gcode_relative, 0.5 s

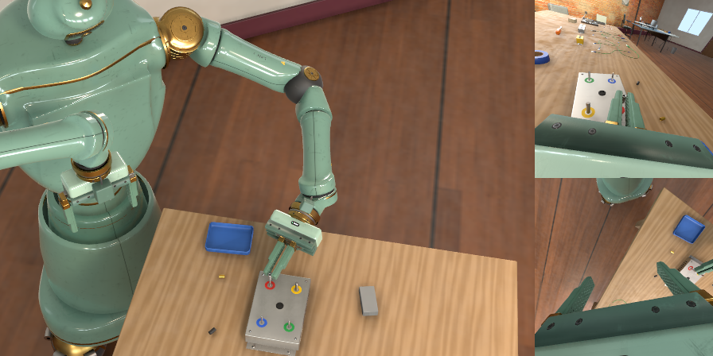R 479 -107 271, 0 0 -100, 0 100 0, 110. L 635 172 67, 48 -84 -27, -87 -50 1, 7. Camera 1483 -360 1502, -56 34 -75, 51 86 1

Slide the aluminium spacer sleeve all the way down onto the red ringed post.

T2 G91 G1 X-0.3 Y0.5 Z-6.9 A0.0 B0.0 C0.0 S7.0
